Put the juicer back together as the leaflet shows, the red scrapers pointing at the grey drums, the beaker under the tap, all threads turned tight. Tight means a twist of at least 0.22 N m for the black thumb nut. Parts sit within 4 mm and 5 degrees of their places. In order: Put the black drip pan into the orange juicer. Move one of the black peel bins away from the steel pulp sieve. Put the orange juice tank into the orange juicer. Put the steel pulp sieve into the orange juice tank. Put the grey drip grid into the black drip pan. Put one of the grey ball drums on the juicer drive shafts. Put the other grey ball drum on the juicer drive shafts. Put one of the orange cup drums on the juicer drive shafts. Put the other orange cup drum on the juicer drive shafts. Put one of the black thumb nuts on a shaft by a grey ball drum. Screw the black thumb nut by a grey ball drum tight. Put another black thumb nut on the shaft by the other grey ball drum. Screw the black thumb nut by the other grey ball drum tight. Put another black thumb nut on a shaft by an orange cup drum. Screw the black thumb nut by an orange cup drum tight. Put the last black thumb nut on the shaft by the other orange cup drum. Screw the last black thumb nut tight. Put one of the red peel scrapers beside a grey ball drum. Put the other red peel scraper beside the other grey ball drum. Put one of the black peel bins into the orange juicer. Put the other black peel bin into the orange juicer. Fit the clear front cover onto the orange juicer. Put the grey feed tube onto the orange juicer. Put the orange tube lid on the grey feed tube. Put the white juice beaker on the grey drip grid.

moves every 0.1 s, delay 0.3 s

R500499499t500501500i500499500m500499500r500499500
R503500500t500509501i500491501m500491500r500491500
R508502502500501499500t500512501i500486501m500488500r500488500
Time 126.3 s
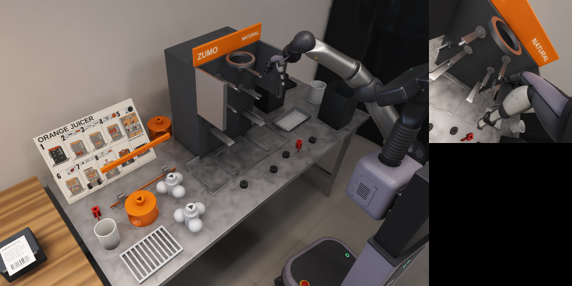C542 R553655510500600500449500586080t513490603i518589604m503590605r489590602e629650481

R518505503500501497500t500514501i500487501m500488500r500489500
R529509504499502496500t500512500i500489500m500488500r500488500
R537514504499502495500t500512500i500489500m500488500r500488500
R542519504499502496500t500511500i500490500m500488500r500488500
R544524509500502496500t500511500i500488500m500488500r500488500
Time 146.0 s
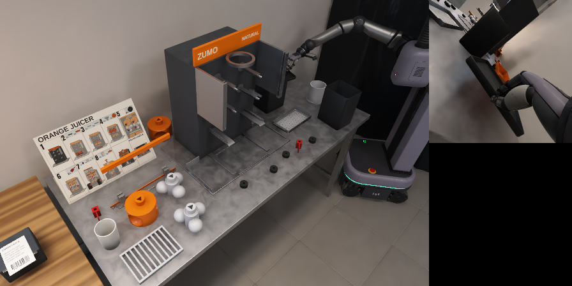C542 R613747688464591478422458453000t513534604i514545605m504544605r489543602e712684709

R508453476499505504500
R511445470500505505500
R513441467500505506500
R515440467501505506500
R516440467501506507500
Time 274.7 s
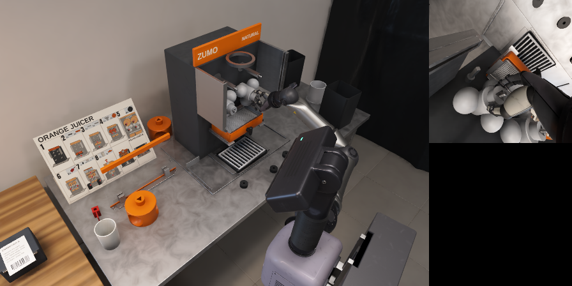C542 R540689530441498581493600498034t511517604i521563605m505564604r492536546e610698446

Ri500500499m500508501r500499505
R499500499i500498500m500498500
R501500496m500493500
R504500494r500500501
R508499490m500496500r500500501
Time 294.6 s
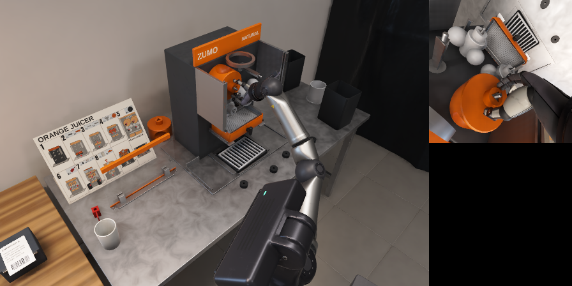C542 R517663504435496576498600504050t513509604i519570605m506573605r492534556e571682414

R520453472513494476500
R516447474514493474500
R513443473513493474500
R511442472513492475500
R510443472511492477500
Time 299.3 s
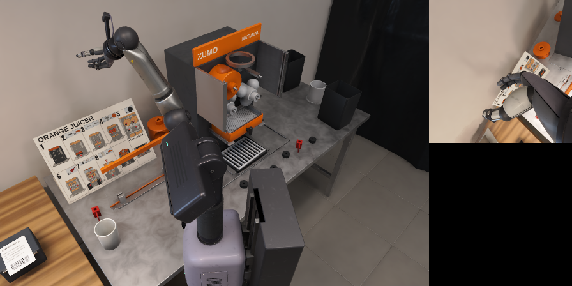C542 R391623487402518496511576565055t513505604i520573605m506574605r492534556e465663457

R500503516506500496500
R501511530510498490500
R503521542513497485500
R506532547514495480500
R509542546513493477500
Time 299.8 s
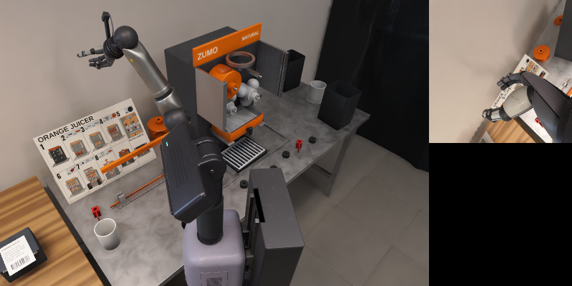C542 R391624490402521496513573567055t513505604i520573605m506574605r492534556e465662457

R511549541511491476500
R513554536509490475500
R514557532507489475500
R515558530506488475500
R516559528505487475500
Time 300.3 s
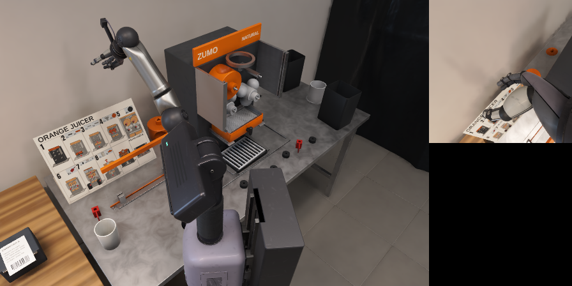C542 R394640508413549494525554580055t513505604i520573605m506574605r492534556e463662456

R517559526505486475500
R518560525504485476500
R519560525504484477500
R520560526504483478500
R520559526505482478500
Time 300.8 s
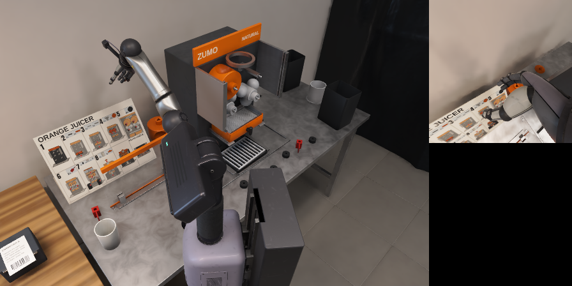C542 R401665521437576485526538589055t513505604i520573605m506574605r492534556e462668460

R521558527506481479500
R521557528507481481500
R522557530508481483500
R523556532509482484500
R523554534510482486500
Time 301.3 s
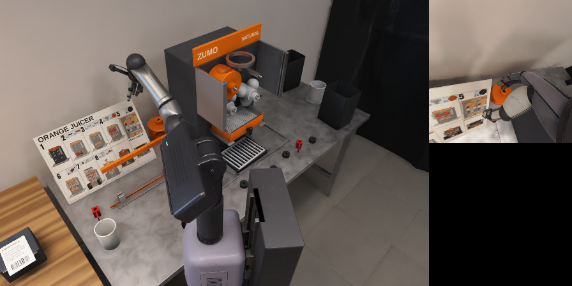C542 R410690531468593479513526596055t513505604i520573605m506574605r492534556e463677464

R524552535511482488500
R524549536513483491500
R523546535513485493500
R518536529512489495500
R513526521509493497500
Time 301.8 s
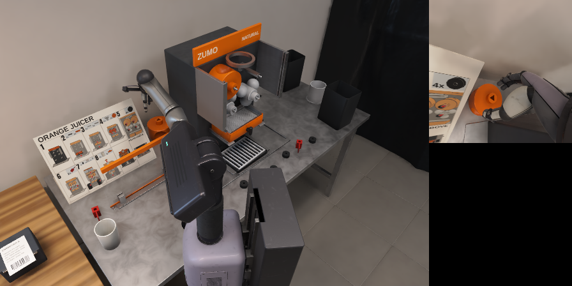C542 R420712546493599487492512599055t513505604i520573605m506574605r492534556e466687468

R508514512506496499500
hold
hold
R500499499
hold
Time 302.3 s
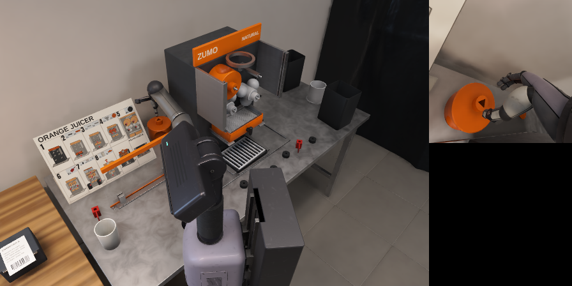C542 R427725556500600500479500598055t513505604i520573605m506574605r492534556e471695470

hold
R501506498
R502514497
R503527496500501500500
R503536496
R502536497
R501531498
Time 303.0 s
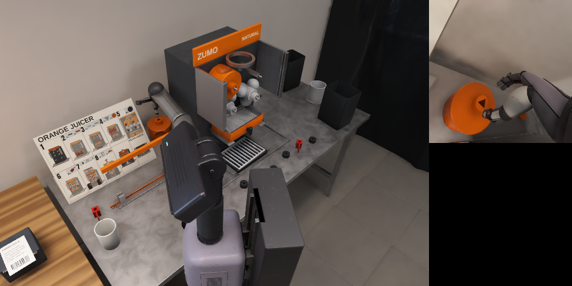C542 R427727557500600501479499598055t513505604i520573605m506574605r492534556e472696471

R501521498
R501514498500500500500
hold
hold
hold
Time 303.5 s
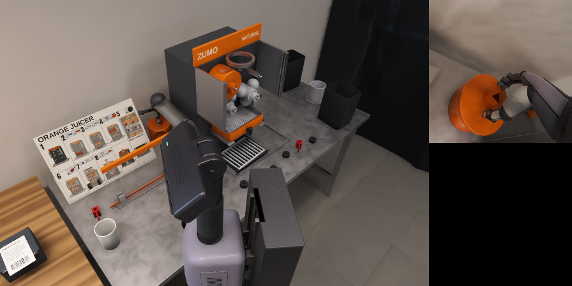C542 R427740556500600500480499598055t513505604i520573605m506574605r492534556e477703472

Rt500505500i500494500m500496500
Rm500495500
Rt500505500i500494500
Rt500505500i500495500m500495500
Rt500505500i500495500m500495500
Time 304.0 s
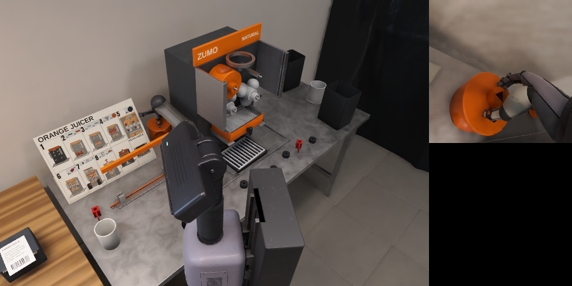C542 R428742556500600501480499598052t513507604i520570605m506572605r492534556e477703472

Ri500495500m500495500
Rt500504500i500496500m500495500
Rt500505500i500496500m500495500
Ri500496500m500496500
Rt500505500i499501500m500495500
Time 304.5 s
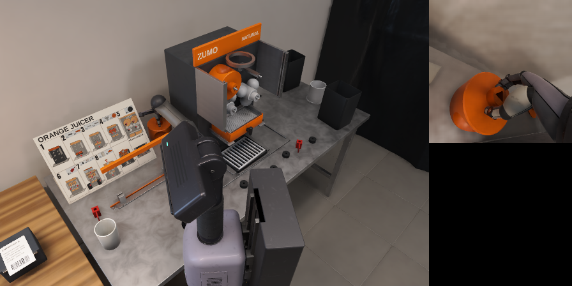C542 R428742556500600500480500598039t513511604i520562605m506565605r492534556e477703472

Rt500505500m500501500
Rt500505500
Rt500505500
Rt501510498i500496499m499494498r500500499
Rt502520495i499490498m499489497r500500497
Rt503528490i499486497m499485495
R500499499m500487496
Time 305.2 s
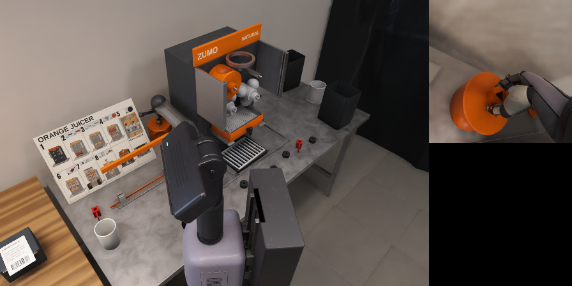C542 R428742556500600500480500598033t513517605i520562605m506563605r492534556e477703472

R500494499t502528490i499487497m500486496r500500498
R500487499r500500498
R499475499t502527491i498486497r500500498
R499465498
R500464497r500500498
R500471497
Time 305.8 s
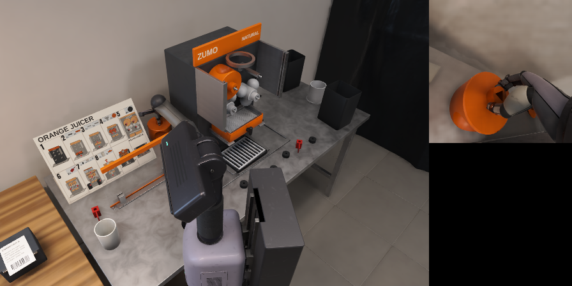C542 R428741556500600500480500598028t513519604i520561605m505561605r492534552e477703472

R501482498
Rr500501498
hold
hold
R500497498
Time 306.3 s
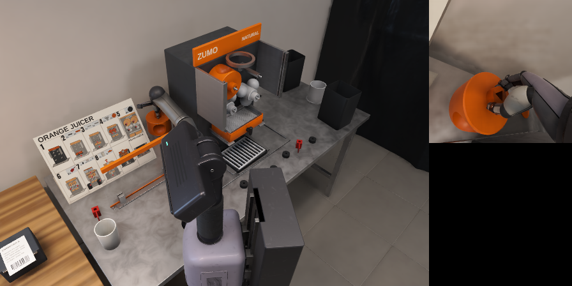C542 R428730556500600500480500598028t513519604i520560605m505560605r492534549e475700471

Rm500486494r500501499
hold
R501493498501502500500
R501484499502505500500
R501468499504509501500
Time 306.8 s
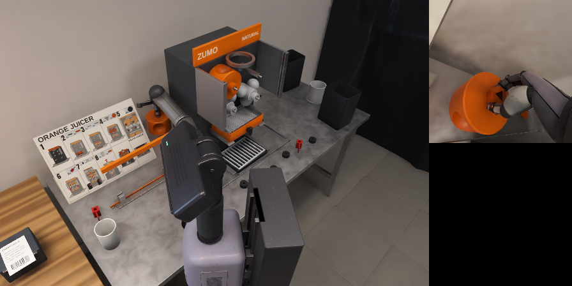C542 R427730556500600500480500598028t513519604i520560605m505560605r492535547e475699471

R501451499506514502500
R501437498508517503500
R501430497508520505500
R501427494508520506500
R501426490508520508500
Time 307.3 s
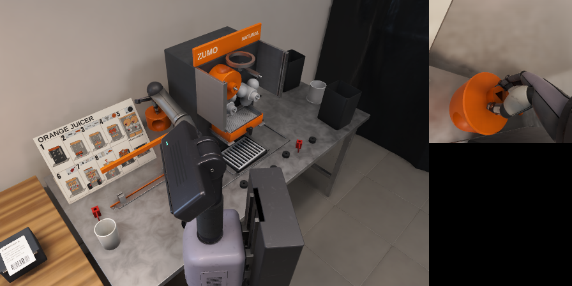C542 R428722557499600504488496599028t513519604i520560605m505560605r492536547e473697471

R500427485508518510500
R499428481507517512500
R497429477506516515500
R495431473505515517500
R492434469503513519500
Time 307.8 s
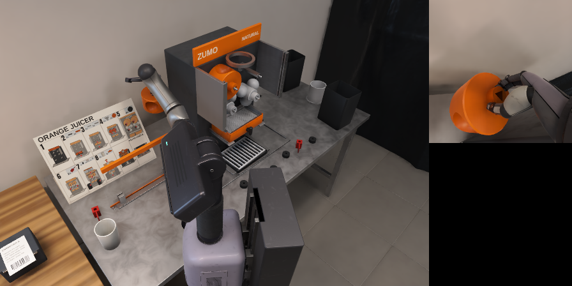C542 R427694555493599515516486598028t513519604i520560605m505560605r492536547e468684468

R489437465501511522500
R486440461499509524500
R483443458497507526500
R481446456495505528500
R478450455493504530500e495482488
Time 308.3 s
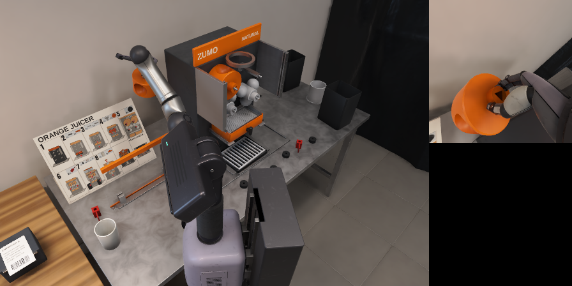C542 R424667545473593524539487591028t513519604i520560605m505560605r492536547e466672463

R476453454491504531500
R475457454489503531500
R475459455487503531500
R476461457486502531500
R477462458486503531500
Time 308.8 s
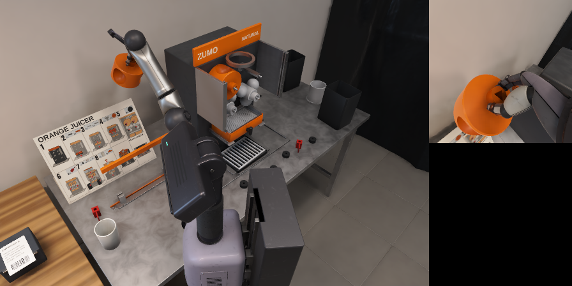C542 R415645528441578522547511588028t512519604i520560605m505560605r492536547e464664458

R478463460485503531500
R481464461485503531500
R484464462484503531500
R488463464484504531500
R492461465484504530500
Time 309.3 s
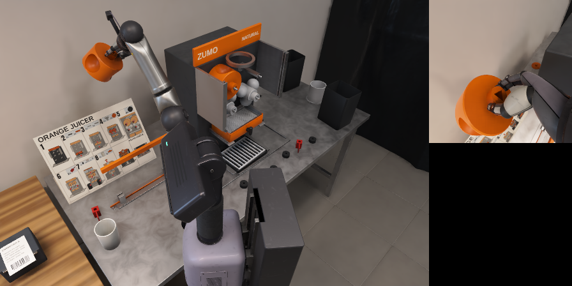C542 R403629511414549513538546580028t511519604i520560605m505561604r492536547e463659454

R497460466484505530500
R502460468484505529500t506527491i498486496m500486497
R506464472486505525500
R507471479489504520500
R506480486493503513500
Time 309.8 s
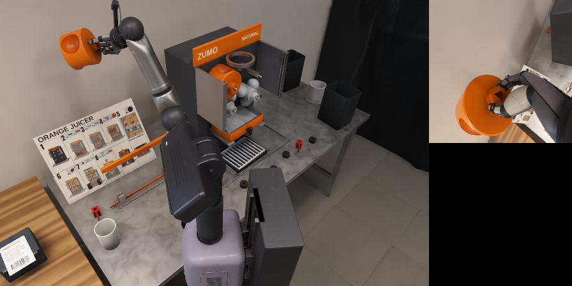C542 R397613497401511511516574565028t511519604i520560605m505561604r492536547e463658453

R504488492
hold
R501497497500500502500
hold
hold
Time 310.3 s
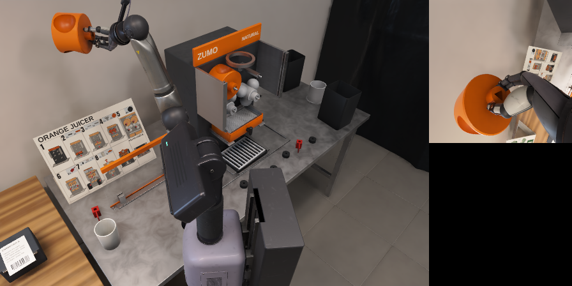C542 R399602490402488517499584554028t512519604i520560605m505560605r492536547e464657453

R500498499500500501500
hold
hold
R501498498
hold
hold
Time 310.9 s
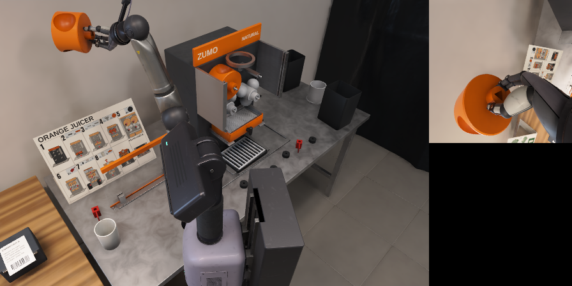C542 R399602489402487517498585553028t512519604i520560605m505560605r492536547e464657453

hold
R501498497
hold
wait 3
B497501496
B487505483
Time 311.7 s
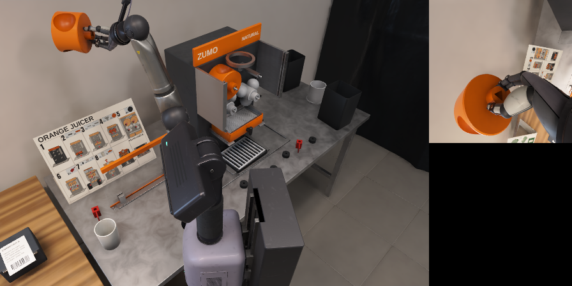C542 R399602489402487517498585553028t512519604i520560605m505560605r492536547e464657453

B474510465
B463515450
B456518440
B453519435
B454519437
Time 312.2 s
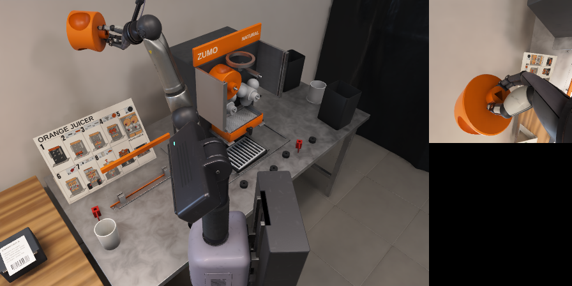C542 R415602494404487524502585553028t512519604i520560605m505560605r492536547e474657453

B460517445
B470512458
B483507475
B492502488
Ri498485495 B488500484
